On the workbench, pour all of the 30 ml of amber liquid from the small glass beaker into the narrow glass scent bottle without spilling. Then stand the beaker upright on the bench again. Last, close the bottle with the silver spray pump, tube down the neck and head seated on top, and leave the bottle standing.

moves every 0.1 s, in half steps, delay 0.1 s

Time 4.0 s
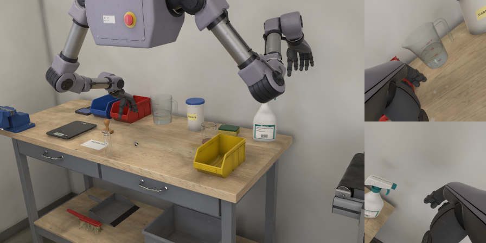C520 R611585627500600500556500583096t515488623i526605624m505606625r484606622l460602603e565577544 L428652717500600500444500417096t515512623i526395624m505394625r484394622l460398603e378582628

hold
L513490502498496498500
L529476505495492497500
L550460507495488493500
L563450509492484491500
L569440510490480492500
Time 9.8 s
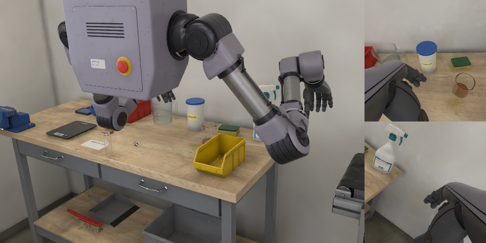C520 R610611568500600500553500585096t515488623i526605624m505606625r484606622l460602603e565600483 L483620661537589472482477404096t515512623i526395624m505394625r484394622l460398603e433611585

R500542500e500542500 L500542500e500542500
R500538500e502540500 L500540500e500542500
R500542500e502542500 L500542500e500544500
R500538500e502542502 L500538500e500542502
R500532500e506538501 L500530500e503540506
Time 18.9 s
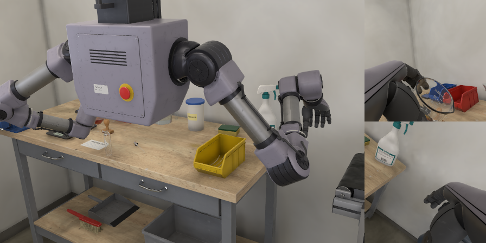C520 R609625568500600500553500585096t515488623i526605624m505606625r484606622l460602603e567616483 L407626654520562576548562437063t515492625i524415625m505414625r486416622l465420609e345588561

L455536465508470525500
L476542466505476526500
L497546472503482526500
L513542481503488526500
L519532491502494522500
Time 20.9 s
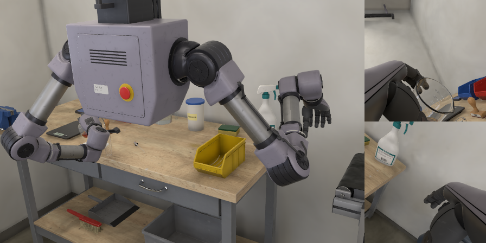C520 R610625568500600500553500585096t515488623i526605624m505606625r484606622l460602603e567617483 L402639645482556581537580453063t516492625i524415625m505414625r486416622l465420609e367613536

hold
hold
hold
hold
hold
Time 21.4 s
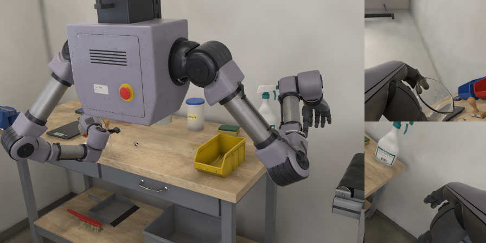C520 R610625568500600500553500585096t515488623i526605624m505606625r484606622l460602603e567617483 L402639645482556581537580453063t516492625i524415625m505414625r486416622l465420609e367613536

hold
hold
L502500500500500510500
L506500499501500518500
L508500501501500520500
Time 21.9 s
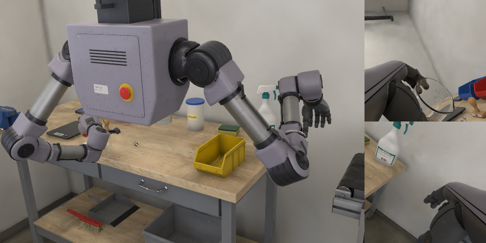C520 R610625568500600500553500585096t515488623i526605624m505606625r484606622l460602603e567617483 L402639645480555581534582453063t516492625i524415625m505414625r486416622l465420609e367613536

L506500501501500520500
L506500501500500522500
L506500499500500522500
L506500499500502514500
L504500499500502510500
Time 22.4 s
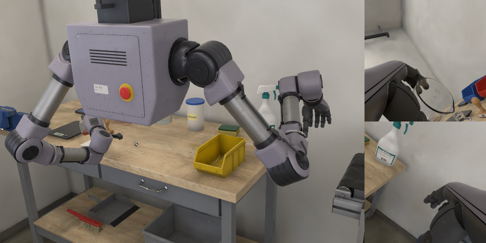C520 R610625568500600500553500585096t515488623i526605624m505606625r484606622l460602603e566617483 L403639645470550581518587454063t516492625i524415625m505414625r486416622l465420609e370615536

hold
L502498500501500504500
hold
L500500500t501463492i499518498r500505499
L500500502500500502500
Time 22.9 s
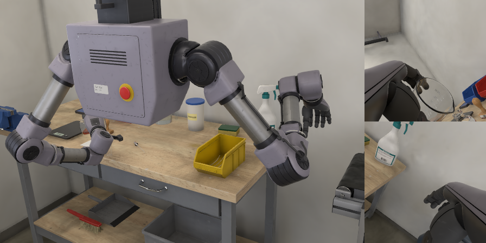C520 R610625568500600500553500585096t515488623i526605624m505606625r484606622l460602603e567617483 L404639645468548582514588454063t516492625i524415625m505414625r486416622l465420609e370615536

hold
L500500500500500502500
L500500498500500502500
hold
L500500500498500502500
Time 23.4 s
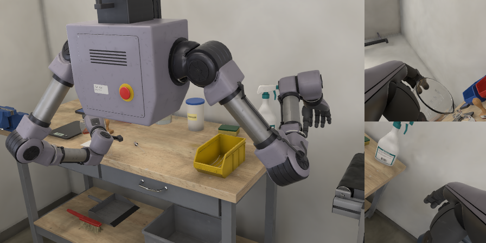C520 R610625568500600500553500585096t515488623i526605624m505606625r484606622l460602603e567617483 L404639645468547582513588454063t515492624i524415625m505414625r486416622l465420609e371615536

L500500500499500504500
L502500500
L502500500
L500500500500500502500
L500500500
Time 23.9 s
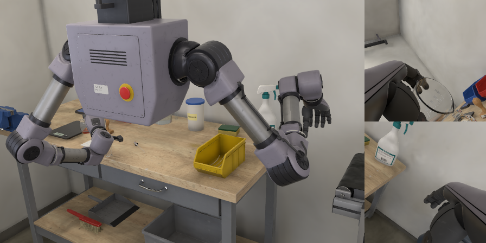C520 R610625568500600500553500585096t515488623i526605624m505606625r484606622l460602603e567617483 L404639645467547582511588454063t515492624i524415625m505414625r486416622l465420609e371616536

L500500500500500502500
L502498500500500502500
L502498500501500504500
hold
hold
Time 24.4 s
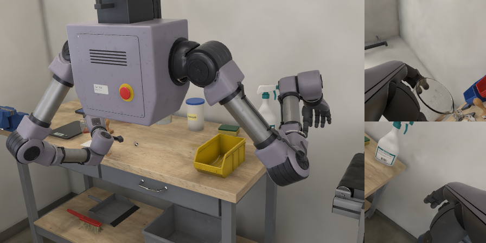C520 R610625568500600500553500585096t515488623i526605624m505606625r484606622l460602603e567617483 L404638645466546582509588454063t515492624i524415625m505414625r486416622l465420609e371616536

L500500500500500502500t503463493i499518498r500506499
hold
L500500500500500502500
hold
L500498500498500502500
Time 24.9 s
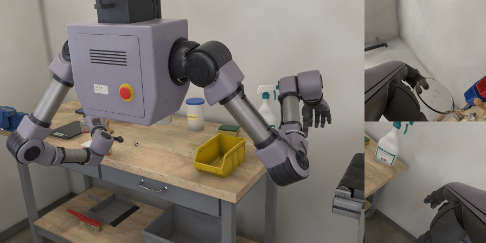C520 R610625568500600500553500585096t515488623i526605624m505606625r484606622l460602603e567617483 L404638645465546582508589454063t515492624i524415625m505414625r486416621l465420609e371616536

L500498500499500504500
hold
L502500502
L502500502500500502500
hold
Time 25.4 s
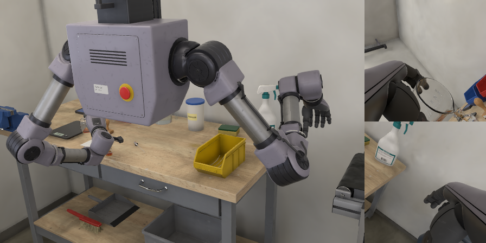C520 R610625568500600500553500585096t515488623i526605624m505606625r484606622l460602603e567617483 L404638645464545582507588454063t515492624i524415625m505414625r486416621l465420609e371616537

L500500500500500502500
L500500500500500502500
L502498500501500504500
hold
hold
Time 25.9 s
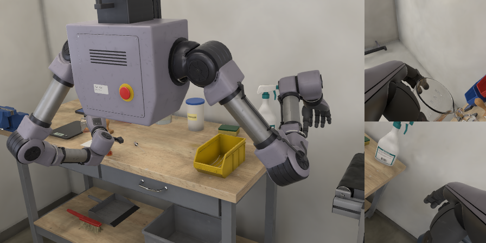C520 R610625568500600500553500585096t515488623i526605624m505606625r484606622l460602603e567617483 L405638645463544582504589454063t515492624i524415625m505414625r486416621l465420609e371616537

L500500500500500502500
hold
L500500500500500502500
L500500500500500502500
hold
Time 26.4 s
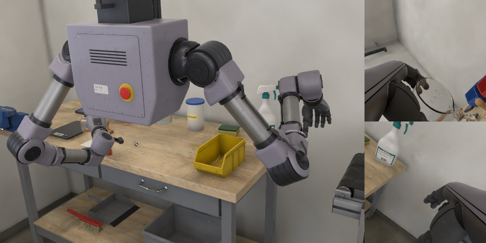C520 R610625568500600500553500585096t515488623i526605624m505606625r484606622l460602603e567617483 L405638645463543582503589454063t515492624i524415625m505414625r486416621l465420609e371616537

L502498500500500502500
hold
L502500500500500502500
L500500500
L500498500499500504500
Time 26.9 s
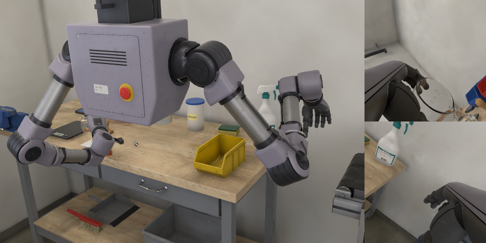C520 R610625568500600500553500585096t515488623i526605624m505606625r484606622l460602603e567617483 L405638645462543582502589455063t515492624i524415625m505414625r486416621l465420609e372616537

hold
L500500500500500502500
hold
L502500500500500502500
hold
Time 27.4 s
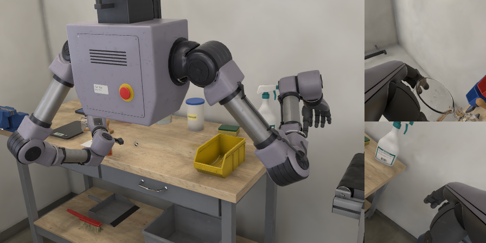C520 R610625568500600500553500585096t515488623i526605624m505606625r484606622l460602603e567617483 L405638645461542582501589454063t515492624i524415625m505414625r486416621l465420609e371616537

L502498500500500502500
L500498500500500502500
hold
hold
hold
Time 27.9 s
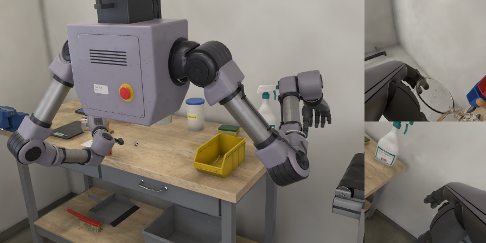C520 R610625568500600500553500585096t515488623i526605624m505606625r484606622l460602603e567617483 L405637645461542582499589454063t515492624i524415625m505414625r486416621l465420609e372616537

hold
hold
hold
L500500502500500502500
hold
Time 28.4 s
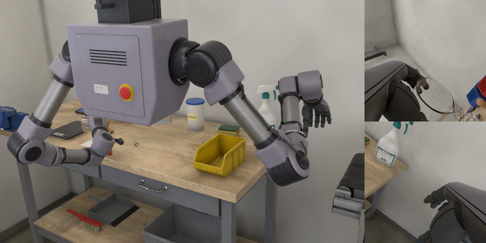C520 R610625568500600500553500585096t515488623i526605624m505606625r484606622l460602603e567617483 L405637645460542582499589454063t515492624i524415625m505414625r486416621l465420609e372616537

L502500500500500502500
hold
L500500500500500502500
L500498500
L500498500500500502500
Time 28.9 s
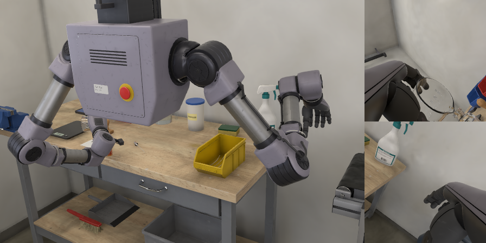C520 R610625568500600500553500585096t515488623i526605624m505606625r484606622l460602603e567617483 L405637645460541582498589455063t515492624i524415625m505414625r486416621l465420609e372616537

L502500500498500502500i500518499r499505500
L502500500499500504500i500518499r499505500
Li500518498r499505500
Li500518498r499505500
L500500500500500502500i500518498r499505500
